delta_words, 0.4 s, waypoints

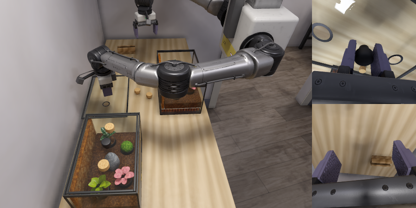R -54 493 1045, 0 100 0, -93 0 -37, 94. L -221 607 711, -1 100 0, -32 0 95, 29. Base. Camera 739, 0 70 72, 100 0 0

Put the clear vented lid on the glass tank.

R right 0 L right 78 up 83 away 29 cw 1 close 29 B500500500
